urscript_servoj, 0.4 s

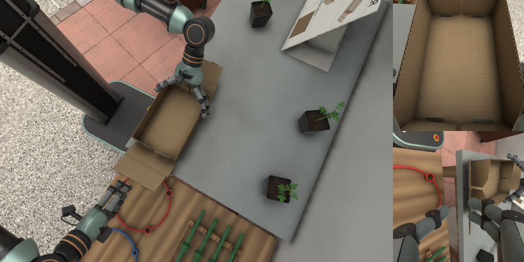R joints 9 25 70 70 -90 -103, 449 -266 90, 0 71 -70, 0 70 71, 28, tips 0 -23 146, 12 22 146, -12 22 146. L joints 7 -5 77 33 -83 -5, 453 60 50, 2 -61 -79, -100 1 -3, 126, tips 0 96 131, 12 -92 135, -12 -94 134. Torso joints 845. Base. Camera 623 -141 684, -12 22 -97, 88 47 -1
servoj([0.1624, 0.4372, 1.2133, 1.2153, -1.5654, -1.7934]) # right
rq_move(198) # right
set_thumb([0.000, -0.023, 0.146]) # right
set_index([0.012, 0.022, 0.146]) # right
set_middle([-0.012, 0.022, 0.146]) # right
servoj([0.1139, -0.0803, 1.3455, 0.5829, -1.4499, -0.0820]) # left
rq_move(0) # left
set_thumb([0.000, 0.096, 0.131]) # left
set_index([0.012, -0.092, 0.135]) # left
set_middle([-0.012, -0.094, 0.134]) # left
set_torso([0.845])
set_base([0.000, 0.000, 0.0000])

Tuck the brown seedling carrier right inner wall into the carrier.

servoj([0.1843, 0.3634, 1.1099, 1.1407, -1.5099, -1.8624]) # right
rq_move(199) # right
set_thumb([0.000, -0.023, 0.145]) # right
set_middle([-0.012, 0.022, 0.147]) # right
servoj([0.1125, -0.0796, 1.3392, 0.5864, -1.4418, -0.0873]) # left
set_thumb([0.000, 0.094, 0.133]) # left
set_middle([-0.012, -0.092, 0.135]) # left
